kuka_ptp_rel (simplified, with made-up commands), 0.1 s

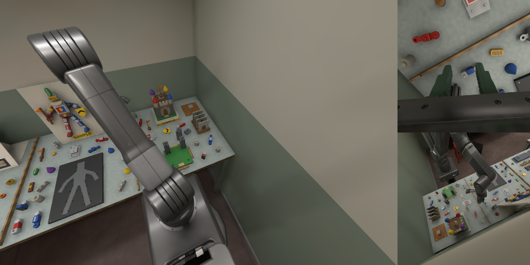R joints -21 51 71 0 58 -44, 626 150 142, 0 -1 -100, -91 41 0, 37. Torso joints 487. Base. Camera -98 -29 744, 58 -25 -77, -39 -92 0

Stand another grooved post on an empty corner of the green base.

PTP_REL {A1 -1.06, A2 2.62, A3 -5.24, A4 0.10, A5 2.58, A6 -3.62}
